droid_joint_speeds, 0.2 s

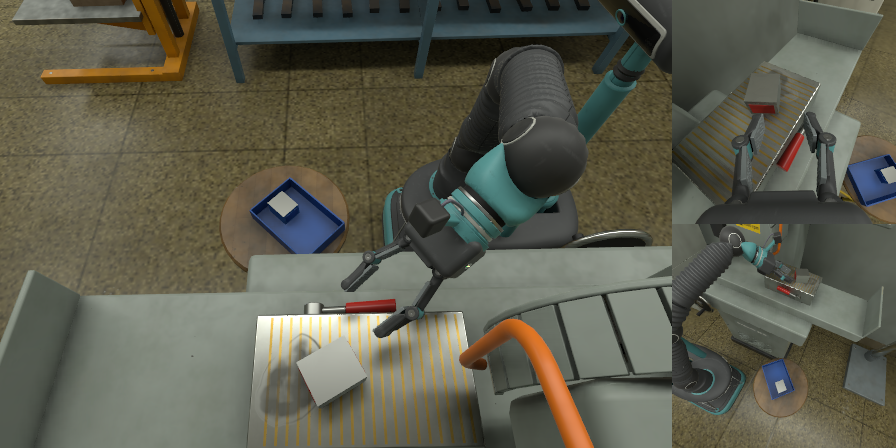R joints -69 16 51 146 -64 37, 407 569 1051, 72 46 -52, 54 -84 0, 51. Torso joints 142. Camera 440 701 1485, 1 -48 -88, -100 1 -2

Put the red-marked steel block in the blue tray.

[-0.01, 0.49, -0.77, 0.06, -0.17, -0.17, 0.22, 0.000]
